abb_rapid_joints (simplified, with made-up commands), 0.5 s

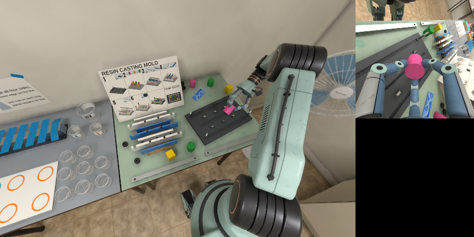R joints 42 54 70 24 98 -93, 375 -241 931, -29 71 -64, 79 56 26, 34, tips 0 -24 146, 21 12 145, -23 12 145. Torso joints 278. Base. Camera 38 187 1515, 51 -18 -84, -33 -94 0
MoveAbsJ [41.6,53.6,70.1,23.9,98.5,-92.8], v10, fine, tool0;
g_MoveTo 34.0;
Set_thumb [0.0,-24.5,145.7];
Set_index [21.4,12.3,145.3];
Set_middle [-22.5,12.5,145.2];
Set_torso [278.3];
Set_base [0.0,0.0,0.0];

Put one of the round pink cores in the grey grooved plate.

MoveAbsJ [36.9,40.7,82.5,16.9,72.2,-116.3], v150, fine, tool0;
g_MoveTo 19.0;
Set_thumb [0.0,0.9,132.8];
Set_index [-9.4,-5.6,125.4];
Set_middle [8.1,-5.2,126.4];
Set_base [-0.1,0.2,0.0];
